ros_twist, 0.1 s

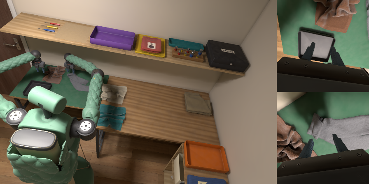R 922 197 81, 0 0 -100, -22 -97 0, 60. L 744 426 192, 0 0 -100, -1 -100 0, 48. Base. Camera -589 -500 1547, 68 -5 -73, 9 -99 15

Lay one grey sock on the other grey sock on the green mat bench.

right_twist: {linear: {x: -0.013, y: -0.013, z: 0.019}, angular: {x: -0.01, y: 0.00, z: -0.69}}
right_gripper: {position: 0.060}
left_twist: {linear: {x: 0.000, y: 0.000, z: 0.000}, angular: {x: 0.00, y: 0.00, z: 0.00}}
left_gripper: {position: 0.048}
cmd_vel: {linear: {x: 0.000, y: 0.000}, angular: {z: 0.00}}
